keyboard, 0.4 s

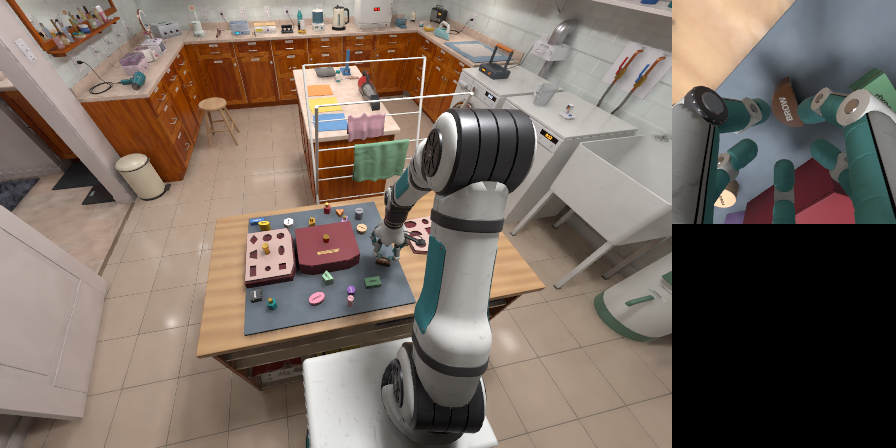R 179 746 524, 0 100 0, -100 0 -5, 45, tips 0 -31 146, 29 -9 147, 18 25 147, -18 25 147, -29 -9 147. Base. Camera 839, 0 76 66, 100 0 0

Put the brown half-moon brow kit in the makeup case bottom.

> d1 f49
